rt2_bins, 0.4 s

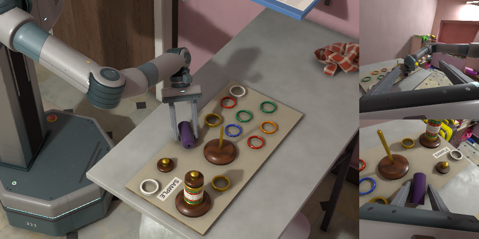R 678 -244 33, 27 -58 -77, -90 -43 0, 55. L 498 149 318, 21 -98 -7, -92 -22 32, 128. Camera 988 -1554 1510, -17 67 -72, 97 26 1

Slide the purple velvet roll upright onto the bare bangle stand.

0 129 127 128 178 151 131 145 128 128 128 128 128 128 0
